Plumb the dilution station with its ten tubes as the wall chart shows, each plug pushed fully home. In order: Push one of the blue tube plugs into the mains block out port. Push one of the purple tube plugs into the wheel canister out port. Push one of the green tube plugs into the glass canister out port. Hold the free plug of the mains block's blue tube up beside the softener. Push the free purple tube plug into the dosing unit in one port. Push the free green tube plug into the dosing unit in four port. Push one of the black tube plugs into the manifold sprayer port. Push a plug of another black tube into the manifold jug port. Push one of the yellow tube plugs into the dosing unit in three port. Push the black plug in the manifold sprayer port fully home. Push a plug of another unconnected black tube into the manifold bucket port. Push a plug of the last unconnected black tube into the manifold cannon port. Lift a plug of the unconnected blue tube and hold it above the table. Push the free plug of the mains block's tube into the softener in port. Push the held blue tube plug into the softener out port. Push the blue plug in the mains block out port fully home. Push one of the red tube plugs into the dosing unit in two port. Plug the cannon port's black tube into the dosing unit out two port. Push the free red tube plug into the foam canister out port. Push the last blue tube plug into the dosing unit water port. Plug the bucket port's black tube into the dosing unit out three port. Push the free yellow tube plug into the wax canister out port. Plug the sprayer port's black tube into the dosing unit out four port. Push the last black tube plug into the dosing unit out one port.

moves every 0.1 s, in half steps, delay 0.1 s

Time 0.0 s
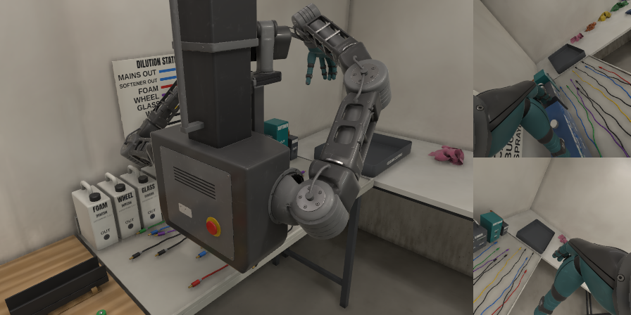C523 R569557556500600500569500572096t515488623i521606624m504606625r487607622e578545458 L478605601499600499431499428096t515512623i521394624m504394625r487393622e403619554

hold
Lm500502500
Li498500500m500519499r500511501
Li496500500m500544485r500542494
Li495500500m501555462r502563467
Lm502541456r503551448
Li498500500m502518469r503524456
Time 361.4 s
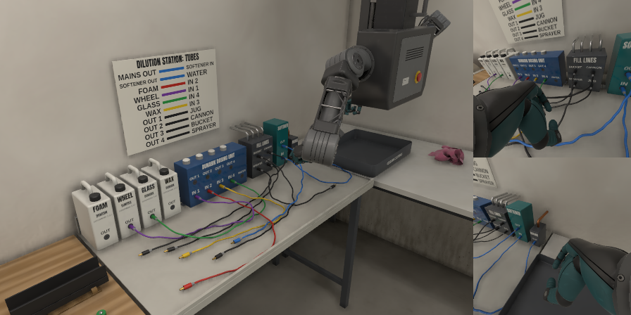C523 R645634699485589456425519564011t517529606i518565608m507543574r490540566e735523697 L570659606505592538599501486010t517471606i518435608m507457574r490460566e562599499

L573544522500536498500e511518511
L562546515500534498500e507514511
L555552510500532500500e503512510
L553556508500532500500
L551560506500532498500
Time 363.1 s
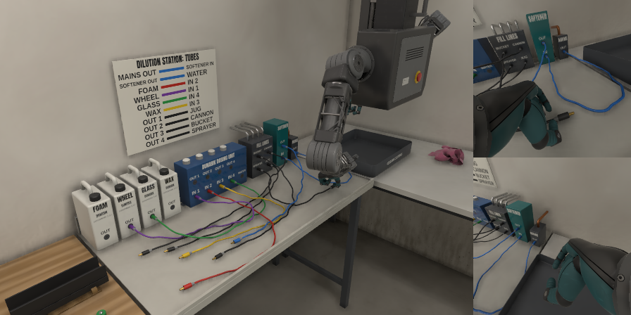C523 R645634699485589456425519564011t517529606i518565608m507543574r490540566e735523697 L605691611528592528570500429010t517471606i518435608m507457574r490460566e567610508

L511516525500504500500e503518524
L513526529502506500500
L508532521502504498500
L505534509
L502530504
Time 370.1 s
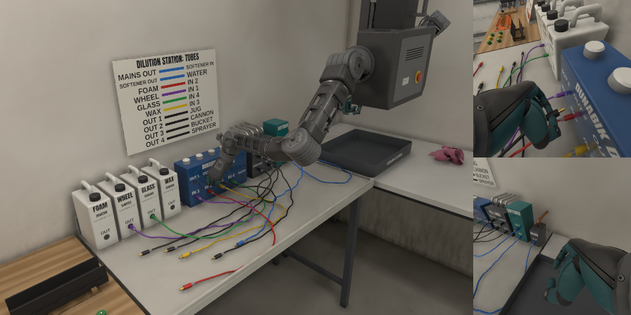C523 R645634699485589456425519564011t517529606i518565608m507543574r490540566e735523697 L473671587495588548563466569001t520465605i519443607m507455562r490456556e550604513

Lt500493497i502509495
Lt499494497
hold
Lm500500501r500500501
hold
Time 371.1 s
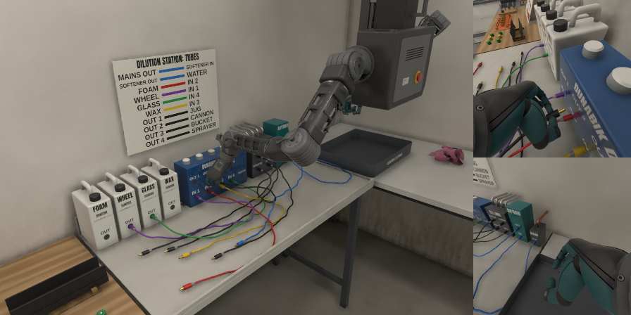C523 R645634699485589456425519564011t517529606i518565608m507543574r490540566e735523697 L472671587495588548563466569002t519466606i519443608m507455562r490456556e550604513

hold
hold
hold
hold
hold
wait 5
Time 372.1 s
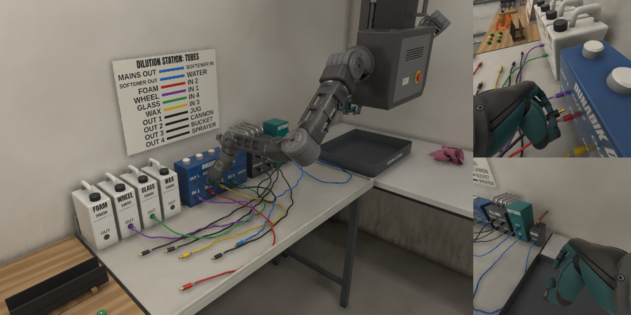C523 R645634699485589456425519564011t517529606i518565608m507543574r490540566e735523697 L472671587495588548563466569002t519466606i519443608m507455562r490456556e550604513

hold
hold
hold
hold
hold
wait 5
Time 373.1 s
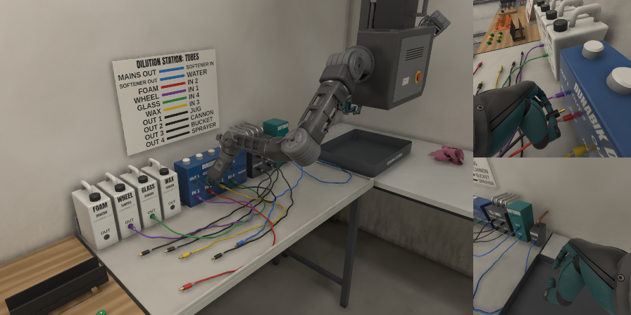C523 R645634699485589456425519564011t517529606i518565608m507543574r490540566e735523697 L472671587495588548563466569002t519466606i519443608m507455562r490456556e550604513

hold
hold
hold
hold
hold
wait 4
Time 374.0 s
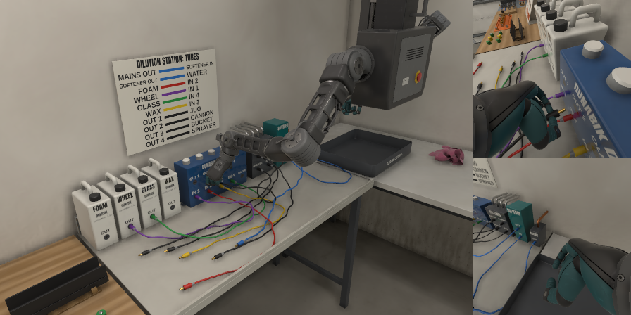C523 R645634699485589456425519564011t517529606i518565608m507543574r490540566e735523697 L472671587495588548563466569002t519466605i519443608m507455562r490456556e550604513

hold
hold
hold
hold
hold
hold
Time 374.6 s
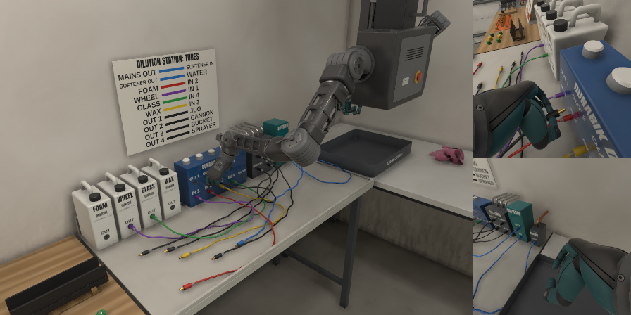C523 R645634699485589456425519564011t517529606i518565608m507543574r490540566e735523697 L472671587495588548563466569002t519466605i519443608m507455562r490456556e550604513

hold
hold
hold
hold
hold
hold
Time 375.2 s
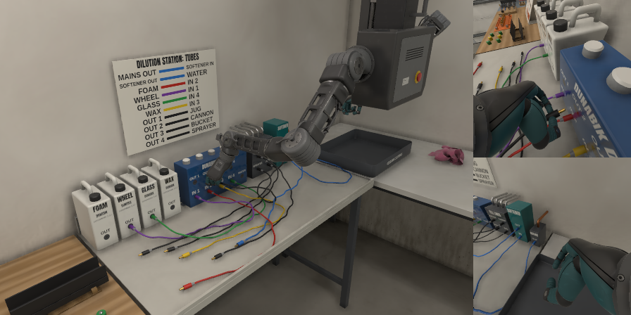C523 R645634699485589456425519564011t517529606i518565608m507543574r490540566e735523697 L472671587495588548563466569002t519466605i519443608m507455562r490456556e550604513

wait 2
Lt500494498i501510493
hold
L498500502500502500500
L497502506500506500500
L493504509502508502500
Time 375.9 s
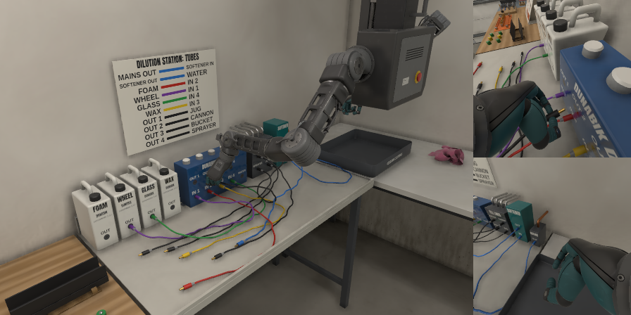C523 R645634699485589456425519564011t517529606i518565608m507543574r490540566e735523697 L472671588495588548564466569002t519466606i518443607m507455562r490456556e549604513

L491506511502510504500
L491506513504512504500
L490504515502510504500
L489504511502506502500
L489502513
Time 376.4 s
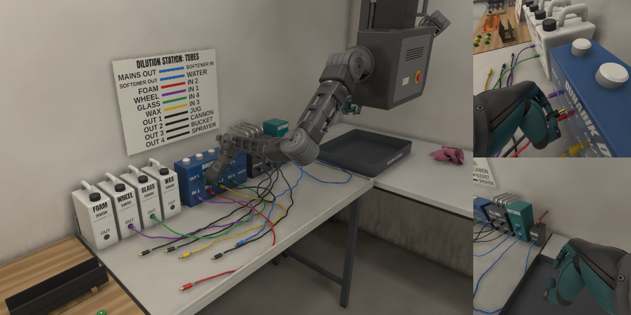C523 R645634699485589456425519564011t517529606i518565608m507543574r490540566e735523697 L470673591497586550570466563002t519466606i519443607m507455562r490456556e549604515

L489500511
hold
Lt500491496
L498498502t501489495i503512493
Lt501487493i503513491
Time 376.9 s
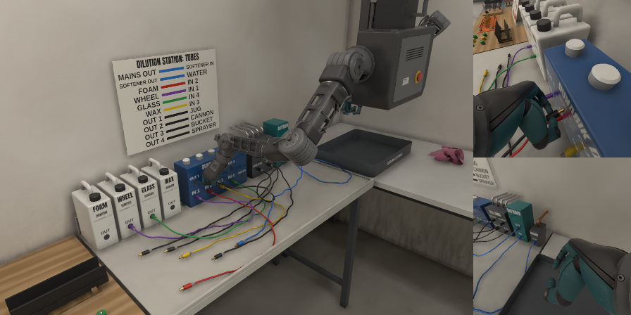C523 R645634699485589456425519564011t517529606i518565608m507543574r490540566e735523697 L468673592498586551571466562002t519466606i519443607m507455562r490456556e548605517

Lt501485492i503515490
Lt502483491i504517489
Lt502482490i504518487
hold
Lt502480489i505520486
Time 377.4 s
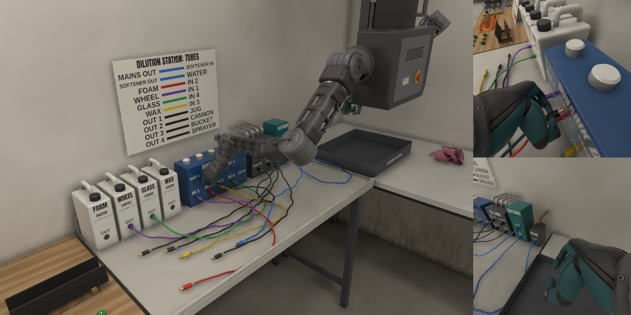C523 R645634699485589456425519564011t517529606i518565608m507543574r490540566e735523697 L468673592498586551571466562001t519466606i519444607m507455562r490456556e548605517

L496496502
L492490505
L489486507
L483484514
L482486520
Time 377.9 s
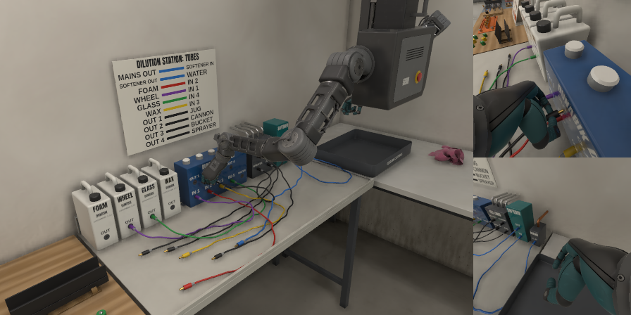C523 R645634699485589456425519564011t517529606i518565608m507543574r490540566e735523697 L468672593498586551571466562001t518465606i518443608m507455562r490456556e547605517

L484490520
L482488520
L480488522
L481486524e485496514
L482486522
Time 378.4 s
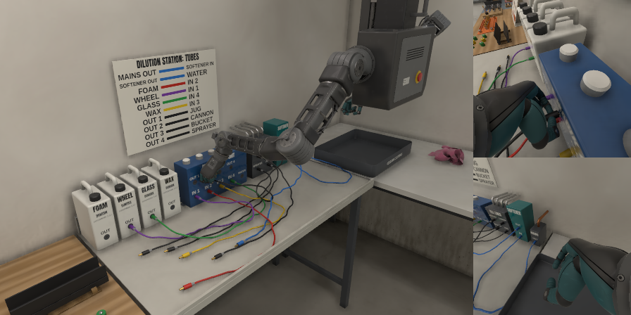C523 R645634699485589456425519564011t517529606i518565608m507543574r490540566e735523697 L466672595498587550570466562001t517465606i518443608m507455562r490456556e545606520

L481484524
hold
hold
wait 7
L491490509t502489494i502512493
L500490496t500499500i500502500
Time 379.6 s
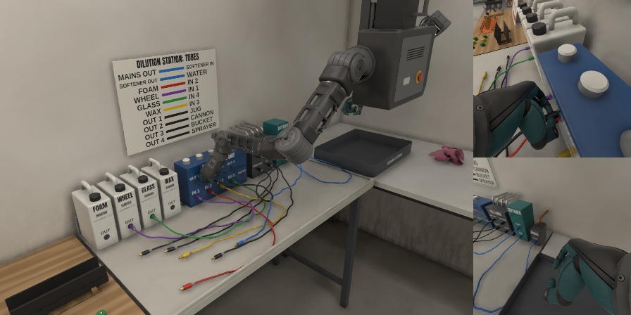C523 R646634699485589456425519564011t517529606i518565608m507543574r490540566e735524697 L466672595498587550570466563001t516465605i518443608m507455562r490456556e544605521

L506472481502504502500t500502500i500498500
L515452470500506502500t500501499i500500499
L533444468498516502500t500503500i500499499
L550444476500526502500t500505501i499493499m500501505r500502504
L561440485500534504500t501505501m500502507r500503506e512436428
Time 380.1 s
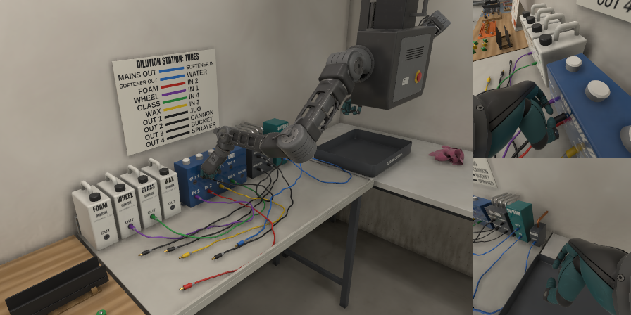C523 R645634699485589456425519564011t517529606i518565608m507543574r490540566e735523697 L469663590499586551574467558003t516466605i518441608m507455562r490456556e547599510

L565438491500538504500m500501508r500503507e514432432
L568442494500540504500m500500506r500501506e520440441
L566448497502538504500m500500505e529452450
L564456499502538504500e534466460
L563462501500538502500r500500501
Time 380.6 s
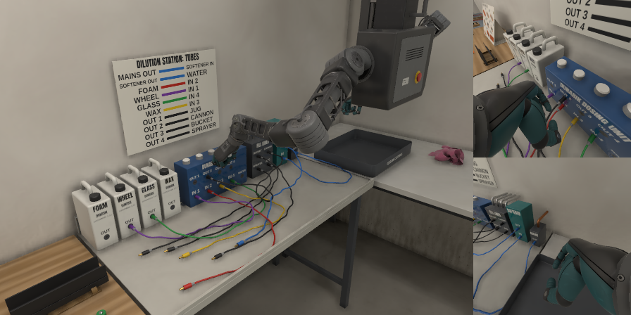C523 R645634699485589456425519564011t517529606i518565608m507543574r490540566e735523697 L487648587513586550590469530011t517471606i517435608m507456573r490460565e552584494

L561472507500540502500r500500501
L560478511500540504500e532496482
L560486513500538504500e537510488
L560492515502538504500e537516492
L558494518502538504500e530516497
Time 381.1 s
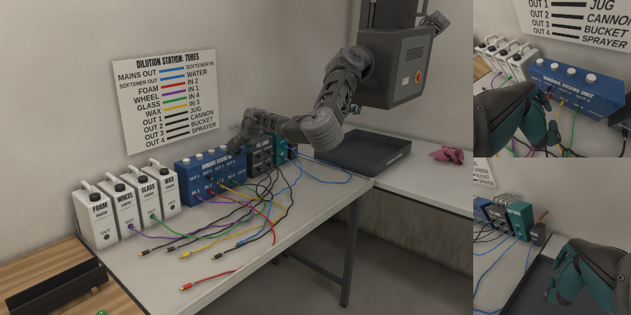C523 R645634699485589456425519564011t517529606i518565608m507543574r490540566e735524697 L504641589526586543596472497011t517471606i517434608m507457574r490460566e561581488

L558492518500538504500e528518497
L559492520500538504500e524514497
L559492520500538502500e514504496
L558492518500538502500e514508500
L560492517502540504500e512506499
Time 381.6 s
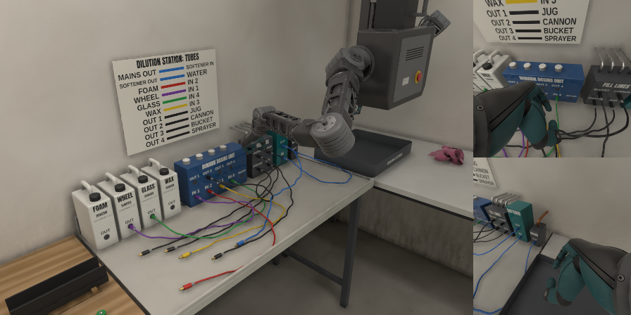C523 R645634699485589456425519564011t517529606i518565608m507543574r490540566e735523697 L520639593537587533590476463011t517471606i517434608m507457574r490460566e567585487

L561494519502540504500e500494496
L559492520500538504500
L557490520500536504500
L552494516500534502500e488496501
L542496513502526502500e498508504
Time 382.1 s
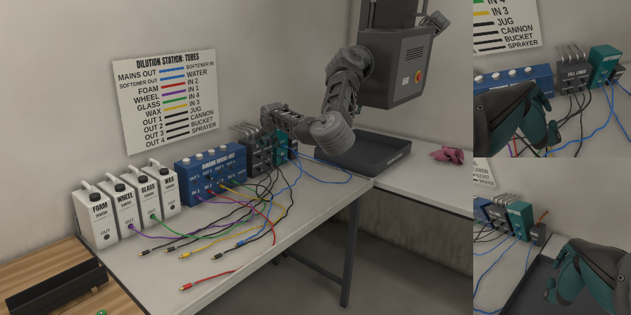C523 R645634699485589456425519564011t517529606i518565608m507543574r490540566e735524697 L536637597542588520572480434011t517471606i517434608m507457574r490460566e566583486

L527496509502518502500e503512506
L515498504500510500500e502510504
Le500504502
hold
hold
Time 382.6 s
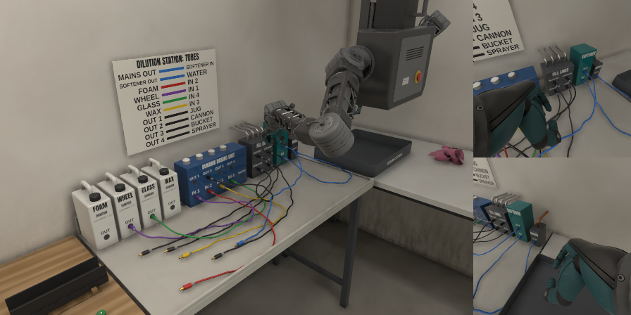C523 R645634699485589456425519564011t517529606i518565608m507543574r490540566e735523697 L543636599544589514562481424011t517471606i517434608m507457574r490460566e566585487

hold
B500501500
B500505500
B500510500
B500515500
B500520500
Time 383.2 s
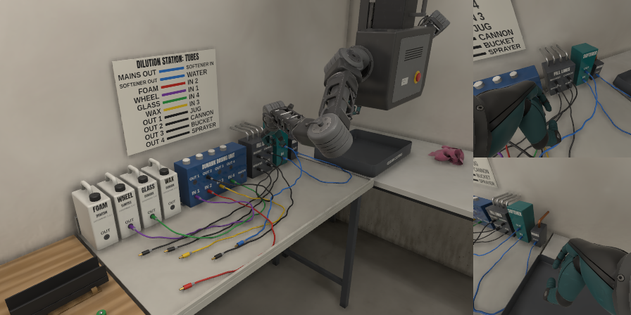C523 R643634698485589456425519564011t517529606i518565608m507543574r490540566e733524696 L541636597544589514562481424011t517471606i517434608m507457574r490460566e565585486

B500526500
B500531500
B500535500
B499539500
B499544500
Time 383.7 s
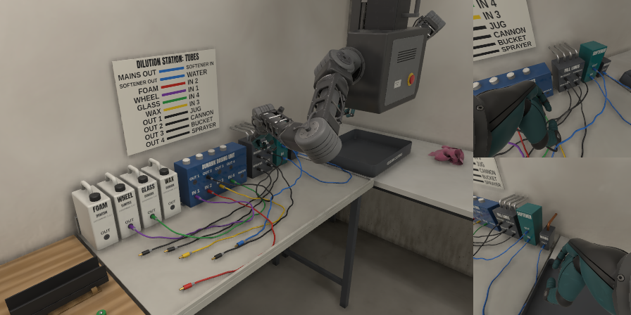C523 R632634687485589456425519564011t517529606i518565608m507543574r490540566e723523686 L530636586544589514562481424011t517471606i517434608m507457574r490460566e555585476

B500549500
B500553500
B499556500
B499559500
B500562500
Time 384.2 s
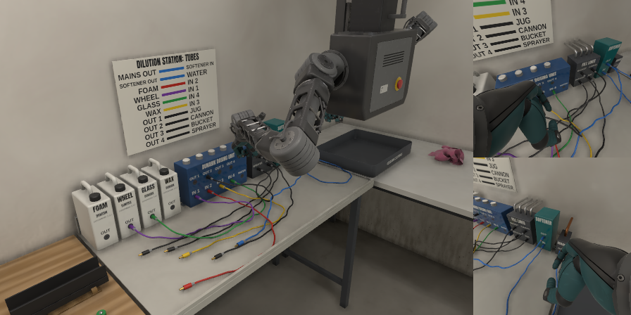C523 R613634668485589456425519564011t517529606i518565608m507543574r490540566e704523668 L510636567544589514562481424011t517471606i517434608m507457574r490460566e536585458

B500566500
B499568500
B499570500
B499572500
B499574500
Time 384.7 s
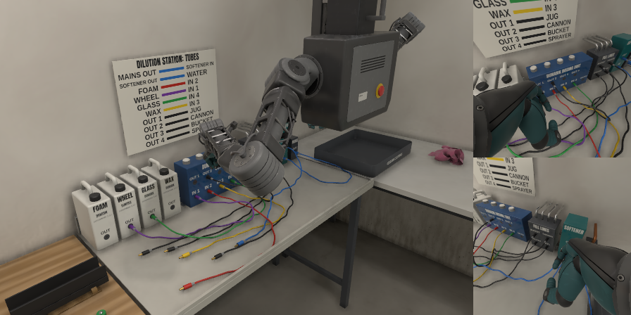C523 R590634645485589456425519564011t517529606i518565608m507543574r490540566e679524643 L487636545544589514562481424011t517471606i517434608m507457574r490460566e511585433

B500576500
B500576500
B499577500
B499577500
B499577500
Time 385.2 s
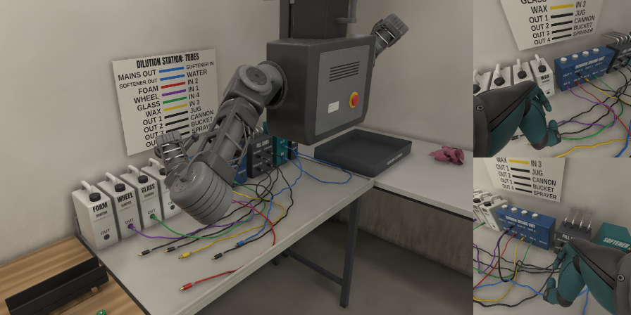C523 R561634617485589456425519564011t517529606i518565608m507543574r490540566e650524615 L458636517544589514562481424011t517471606i517434608m507457574r490460566e482585405

B499576500
B500575500
B500573500
B499572500
B499570500
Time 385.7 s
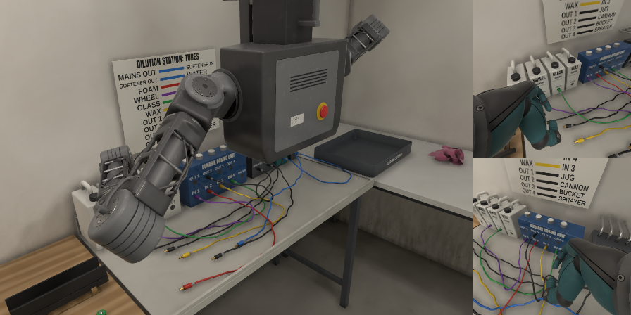C523 R532634590485589456425519564011t517529606i518565608m507543574r490540566e621524587 L429636489544589514562481424011t517471606i517434608m507457574r490460566e453585377

B499568500
B499565500
B500562500
B500559500
B499556500
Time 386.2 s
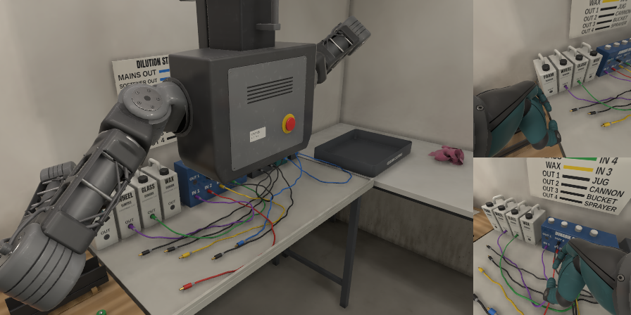C523 R504634562485589456425519564011t517529606i518565608m507543574r490540566e596524563 L402636462544589514562481424011t517471606i517434608m507457574r490460566e428585352

B499552500
B500548500
B500543500
B499539500
B499534500
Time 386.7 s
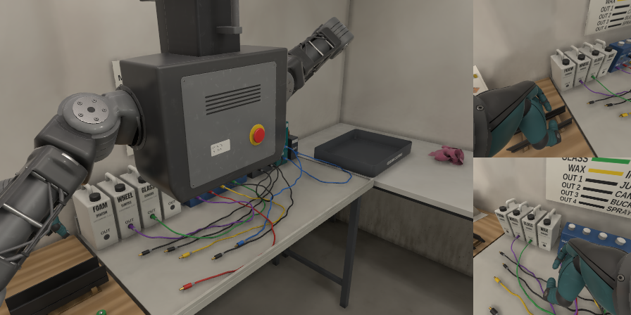C523 R485634544485589456425519564011t517529606i518565608m507543574r490540566e577524544 L383636444544589514562481424011t517471606i517434608m507457574r490460566e408585334

B500530500
B500525500
B500519500
B500514500
B500509500
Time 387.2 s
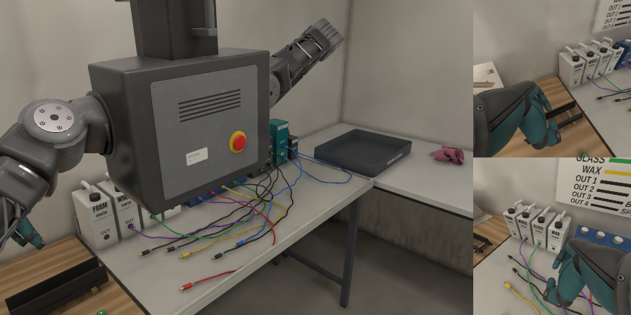C523 R476634535485589456425519564011t517529606i518565608m507543574r490540566e566524533 L374636434544589514562481424011t517471606i517434608m507457574r490460566e398585323

hold
hold
hold
R498510486500502500500
R496524468502504502500
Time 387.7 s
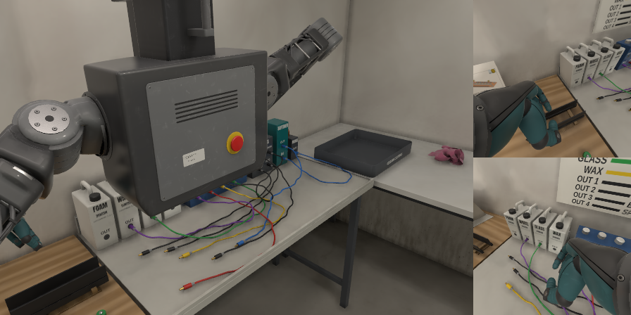C523 R475634534485589456425519564011t517529606i518565608m507543574r490540566e564524532 L373636433544589514562481424011t517471606i517434608m507457574r490460566e396585322

R492536451504506502500
R491542441504508502500
R488546433504510502500
R490550425506510503500
R489556421506510503500
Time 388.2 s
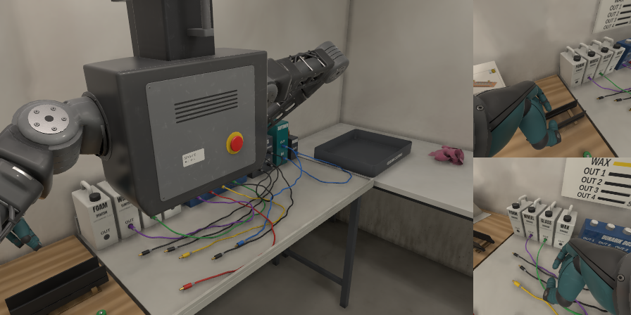C523 R473644519481590460430516569011t517529606i518565608m507543574r490540566e571540530 L373636433544589514562481424011t517471606i517434608m507457574r490460566e396585322

R487558417506512503500
R486558415506512503500
R488558413506512503500
R488558413506512503500
R488558413506512503500
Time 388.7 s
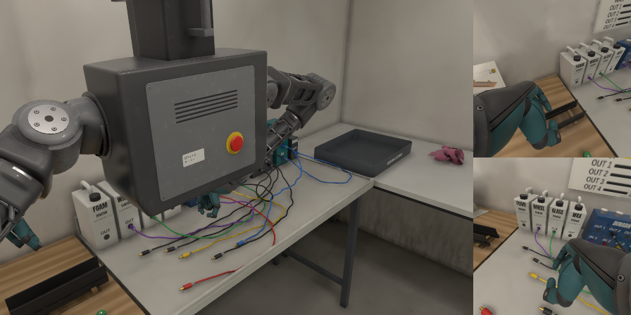C523 R469660497474591468437510577011t517529606i518565608m507543574r490540566e564564535 L373636433544589514562481424011t517471606i517434608m507457574r490460566e396585322

R488560413506510503500
R488562415506510503500
R489562419506512501500
R490560425506510501500
R490560431504508502500
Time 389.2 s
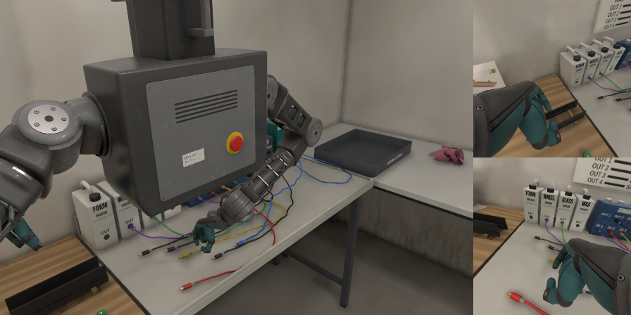C523 R466675477469592475445504583011t517529606i518565608m507543574r490540566e554594528 L373636433544589514562481424011t517471606i517434608m507457574r490460566e396585322

R493558436504508502500e466568447
R494552446504508502500e469556453
R494540462502506502500
R497526476
R499512492
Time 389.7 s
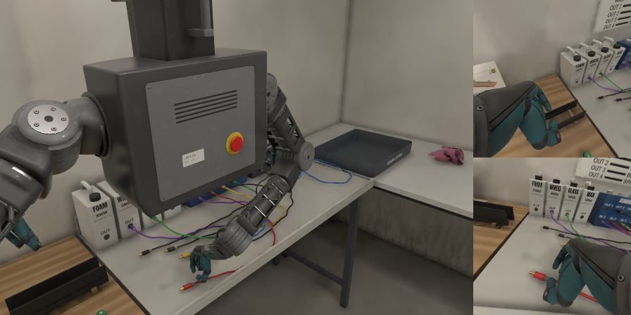C523 R463690462466592481451500587011t517529606i518565608m507543574r490540566e546611514 L372636433544589514562481424011t517471606i517434608m507457574r490460566e396585322

hold
hold
hold
hold
R488510499
R474522499500498500500
